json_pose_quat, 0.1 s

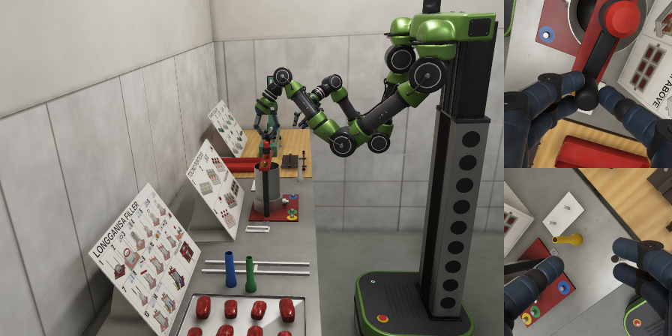R 517 -186 1076, 50 3 -87, -54 -77 -34, 39, tips 0 -28 145, 12 28 146, -12 28 147. L 641 62 1100, 0 0 -100, 96 27 0, 12, tips 0 17 146, 12 -11 148, -12 -14 147. Base. Camera 499 1653 1567, 12 -93 -36, -99 -11 -5
{"right": {"position": [0.517, -0.186, 1.076], "rotation": [0.100, -0.910, 0.325, -0.238], "gripper": 0.039, "thumb": [0.000, -0.028, 0.145], "index": [0.012, 0.028, 0.146], "middle": [-0.012, 0.028, 0.147]}, "left": {"position": [0.641, 0.062, 1.100], "rotation": [0.000, -0.603, -0.798, 0.001], "gripper": 0.012, "thumb": [0.000, 0.017, 0.146], "index": [0.012, -0.011, 0.148], "middle": [-0.012, -0.014, 0.147]}, "base": [0.000, 0.000, 0.000]}

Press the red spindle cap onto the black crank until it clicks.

{"right": {"gripper": 0.040, "thumb": [0.000, -0.029, 0.145], "middle": [-0.012, 0.028, 0.146]}, "left": {"position": [0.641, 0.063, 1.101], "rotation": [0.001, -0.599, -0.801, 0.001], "gripper": 0.000, "thumb": [0.000, 0.011, 0.143], "index": [0.012, -0.009, 0.146], "middle": [-0.012, -0.009, 0.145]}, "base": [0.000, 0.000, -0.001]}
